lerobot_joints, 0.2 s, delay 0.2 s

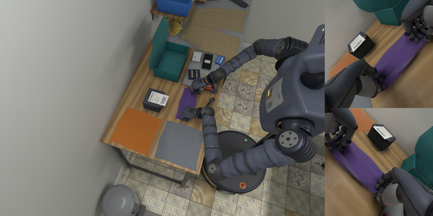R joints 10 48 -47 113 11 -56 50, 437 -205 16, 1 0 -100, 99 16 1, 6, tips 16 36 125, 21 60 125, 4 54 126, -13 50 122, -28 55 110. L joints 41 20 -83 98 9 -67 66, 454 -26 16, 0 -1 -100, -94 33 -1, 2, tips 15 -37 125, 21 -55 126, 4 -54 125, -13 -53 122, -28 -54 109. Torso joints 808. Base. Camera 462 558 1217, 12 -44 -89, -97 -24 -1
{"right_j1.pos": 10.3, "right_j2.pos": 47.6, "right_j3.pos": -47.2, "right_j4.pos": 113.4, "right_j5.pos": 11.3, "right_j6.pos": -56.2, "right_j7.pos": 49.8, "right_grip.pos": 6, "right_thumb_x.pos": 15.8, "right_thumb_y.pos": 36.1, "right_thumb_z.pos": 125.1, "right_index_x.pos": 20.9, "right_index_y.pos": 60.1, "right_index_z.pos": 125.4, "right_middle_x.pos": 4.2, "right_middle_y.pos": 54.4, "right_middle_z.pos": 125.7, "right_ring_x.pos": -12.9, "right_ring_y.pos": 50.3, "right_ring_z.pos": 122.2, "right_little_x.pos": -27.8, "right_little_y.pos": 55.1, "right_little_z.pos": 109.7, "left_j1.pos": 40.6, "left_j2.pos": 20.4, "left_j3.pos": -83.1, "left_j4.pos": 98.3, "left_j5.pos": 9.3, "left_j6.pos": -66.9, "left_j7.pos": 66.3, "left_grip.pos": 2, "left_thumb_x.pos": 15.4, "left_thumb_y.pos": -37.2, "left_thumb_z.pos": 124.8, "left_index_x.pos": 21.5, "left_index_y.pos": -54.7, "left_index_z.pos": 126.0, "left_middle_x.pos": 3.8, "left_middle_y.pos": -53.6, "left_middle_z.pos": 125.4, "left_ring_x.pos": -12.9, "left_ring_y.pos": -53.3, "left_ring_z.pos": 121.6, "left_little_x.pos": -28.1, "left_little_y.pos": -54.2, "left_little_z.pos": 109.1, "t1.pos": 807.6, "forward.pos": 0.0, "left.pos": 0.0, "turn_left.pos": 0.0}

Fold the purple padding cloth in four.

{"right_j1.pos": 10.4, "right_j2.pos": 47.5, "right_j3.pos": -47.4, "right_j4.pos": 112.7, "right_j5.pos": 11.7, "right_j6.pos": -56.2, "right_j7.pos": 49.5, "right_grip.pos": 0, "right_thumb_x.pos": 14.9, "right_thumb_y.pos": 46.0, "right_thumb_z.pos": 124.5, "right_index_x.pos": 20.9, "right_index_y.pos": 59.7, "right_index_z.pos": 125.2, "right_middle_x.pos": 4.2, "right_middle_y.pos": 54.4, "right_middle_z.pos": 124.7, "right_ring_x.pos": -12.8, "right_ring_y.pos": 47.2, "right_ring_z.pos": 121.1, "right_little_x.pos": -27.8, "right_little_y.pos": 49.0, "right_little_z.pos": 108.7, "left_j1.pos": 40.5, "left_j2.pos": 20.3, "left_j3.pos": -83.2, "left_j4.pos": 97.5, "left_j5.pos": 9.6, "left_j6.pos": -66.7, "left_j7.pos": 66.0, "left_grip.pos": 0, "left_thumb_x.pos": 15.3, "left_thumb_y.pos": -47.6, "left_thumb_z.pos": 122.7, "left_index_x.pos": 21.5, "left_index_y.pos": -47.7, "left_index_z.pos": 125.0, "left_middle_x.pos": 3.7, "left_middle_y.pos": -49.2, "left_middle_z.pos": 124.9, "left_ring_x.pos": -13.0, "left_ring_y.pos": -46.7, "left_ring_z.pos": 121.7, "left_little_x.pos": -27.1, "left_little_y.pos": -49.2, "left_little_z.pos": 109.1, "t1.pos": 807.2, "forward.pos": 0.0, "left.pos": 0.0, "turn_left.pos": 0.0}
